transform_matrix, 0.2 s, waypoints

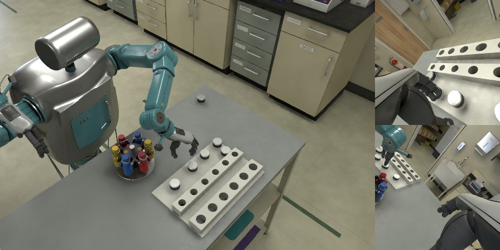R 300 -314 321, 0 0 -100, 100 -1 0, 96, tips 15 -12 123, 21 106 124, 4 106 125. L 591 62 100, -1 0 -100, -64 -77 1, 48, tips 15 -16 124, 21 -78 126, 4 -79 125. Base. Camera 1035 -568 1016, -40 59 -70, 83 56 1
right matrix: 0.010 1.000 0.002 0.300 1.000 -0.010 -0.003 -0.314 -0.003 0.002 -1.000 0.321; gripper: 0.096; thumb: 0.015 -0.012 0.123; index: 0.021 0.106 0.124; middle: 0.004 0.106 0.125
left matrix: 0.769 -0.639 -0.011 0.591 -0.639 -0.769 0.000 0.062 -0.008 0.008 -1.000 0.100; gripper: 0.048; thumb: 0.015 -0.016 0.124; index: 0.021 -0.078 0.126; middle: 0.004 -0.079 0.125
base: 0.000 0.000 0.000

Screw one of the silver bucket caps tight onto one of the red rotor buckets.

right matrix: 0.000 1.000 0.000 0.300 1.000 0.000 0.000 -0.313 0.000 0.000 -1.000 0.322
left matrix: 0.772 -0.636 0.001 0.623 -0.636 -0.772 0.005 0.075 -0.003 -0.004 -1.000 0.064; index: 0.021 -0.078 0.125
base: 0.000 0.000 -0.001
